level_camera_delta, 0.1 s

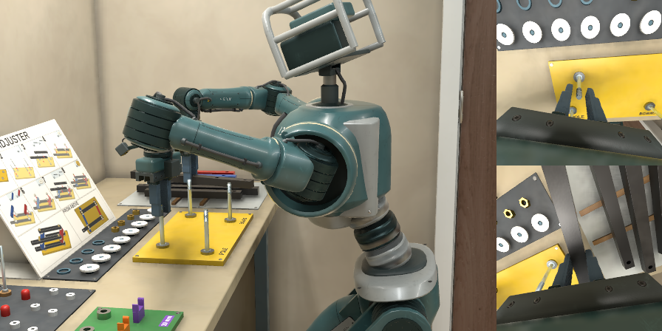R -163 423 1836, 0 100 0, 39 0 92, 25. L -202 416 1500, 0 100 0, 46 0 89, 25. Base. Camera 516, 0 21 98, 100 2 0

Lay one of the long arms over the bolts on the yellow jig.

R510470464500518500488 L500497500 B500500500
